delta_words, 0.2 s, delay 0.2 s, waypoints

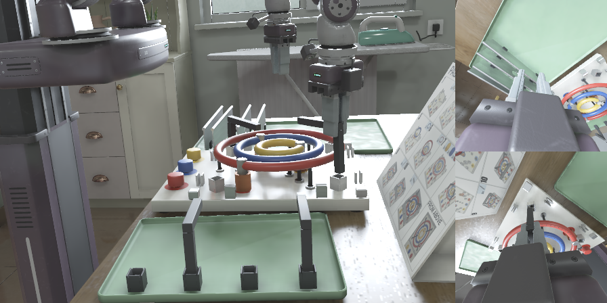R 185 234 916, -2 100 6, -80 2 -60, 14. L 135 183 1410, 0 100 0, 39 0 -92, 28. Base. Camera 383, -2 28 96, 100 7 0

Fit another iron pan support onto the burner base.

R down 2 near 3 tipaway 1 tipleft 1 close 14 L right 0 B500500500
